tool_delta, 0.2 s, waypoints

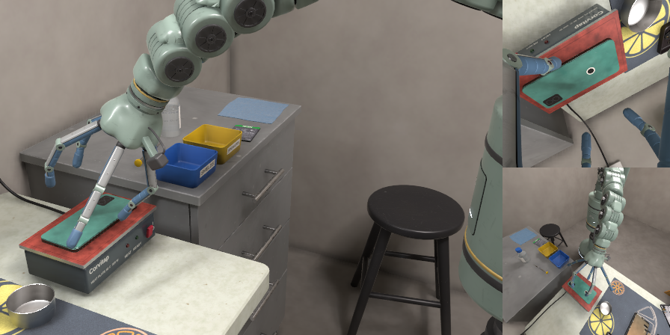R -256 445 803, -53 84 13, -80 -54 24, 115, tips 0 -64 192, 139 -45 165, 37 51 191, -37 51 192, -138 -45 165. Camera 580, 1 45 90, 100 -1 0

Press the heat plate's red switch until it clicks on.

R500488482493507490525t500488500i500500500m507511500r492511500l500500500
